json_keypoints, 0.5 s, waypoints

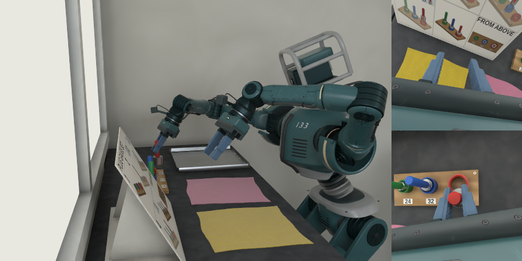R 565 -281 961, 55 1 -84, 0 -100 -1, 18. L 513 207 1061, 64 0 -77, 0 -100 0, 46. Base. Camera 915 1256 1357, -31 -93 -20, -95 32 -1
{"right": {"points": [499.2, -281.6, 1061.1, 564.7, -261.7, 960.8, 564.9, -299.3, 960.5]}, "left": {"points": [436.0, 206.9, 1152.5, 513.0, 173.8, 1060.6, 513.3, 239.4, 1060.6]}, "base": [0.0, 0.0, 0.000]}

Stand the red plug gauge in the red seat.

{"right": {"points": [531.7, -281.3, 1044.7, 597.3, -270.1, 944.4, 597.4, -290.6, 944.2]}, "left": {"points": [435.9, 207.1, 1152.5, 512.9, 174.0, 1060.6, 513.2, 239.5, 1060.6]}}
